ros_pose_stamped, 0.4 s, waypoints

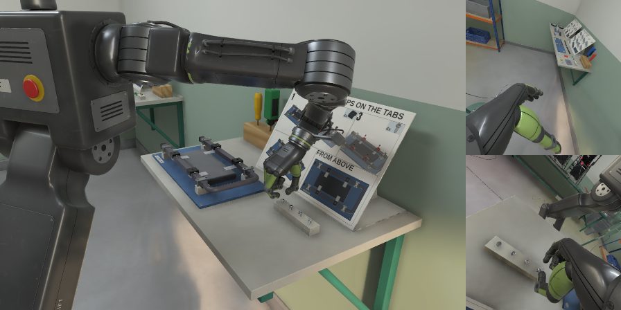R 251 -439 39, 1 0 -100, -76 64 0, 9, tips 17 30 106, 18 64 107, 6 43 75, -10 40 66, -21 39 60. L 332 480 368, 57 -50 -65, -45 -85 26, 96, tips 15 12 123, 21 -106 124, 4 -106 125, -13 -107 122, -28 -104 102. Base. Camera -515 -598 467, 87 33 -37, 36 -93 0
right_pose: {position: {x: 0.2510, y: -0.4387, z: 0.0387}, orientation: {x: -0.422, y: 0.907, z: 0.000, w: 0.005}}
right_gripper: {position: 0.0088}
right_thumb: {thumb_x: 0.0173, thumb_y: 0.0299, thumb_z: 0.1064}
right_index: {index_x: 0.0180, index_y: 0.0640, index_z: 0.1074}
right_middle: {middle_x: 0.0062, middle_y: 0.0434, middle_z: 0.0746}
right_ring: {ring_x: -0.0098, ring_y: 0.0402, ring_z: 0.0661}
right_little: {little_x: -0.0214, little_y: 0.0389, little_z: 0.0600}
left_pose: {position: {x: 0.3317, y: 0.4801, z: 0.3684}, orientation: {x: 0.892, y: -0.166, z: 0.362, w: 0.216}}
left_gripper: {position: 0.0960}
left_thumb: {thumb_x: 0.0150, thumb_y: 0.0120, thumb_z: 0.1231}
left_index: {index_x: 0.0211, index_y: -0.1056, index_z: 0.1242}
left_middle: {middle_x: 0.0040, middle_y: -0.1062, middle_z: 0.1253}
left_ring: {ring_x: -0.0126, ring_y: -0.1069, ring_z: 0.1215}
left_little: {little_x: -0.0282, little_y: -0.1044, little_z: 0.1022}
base: {forward: 0.0000, left: 0.0000, turn_left: 0.000}

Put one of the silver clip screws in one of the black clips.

right_pose: {position: {x: 0.2510, y: -0.4387, z: 0.0267}, orientation: {x: -0.421, y: 0.907, z: -0.002, w: 0.004}}
right_gripper: {position: 0.0085}
right_thumb: {thumb_x: 0.0171, thumb_y: 0.0290, thumb_z: 0.1054}
right_index: {index_x: 0.0179, index_y: 0.0641, index_z: 0.1074}
right_middle: {middle_x: 0.0062, middle_y: 0.0442, middle_z: 0.0743}
right_ring: {ring_x: -0.0098, ring_y: 0.0402, ring_z: 0.0668}
right_little: {little_x: -0.0210, little_y: 0.0382, little_z: 0.0596}
left_pose: {position: {x: 0.3321, y: 0.4807, z: 0.3680}, orientation: {x: 0.892, y: -0.166, z: 0.362, w: 0.216}}
base: {forward: 0.0002, left: 0.0001, turn_left: 0.001}
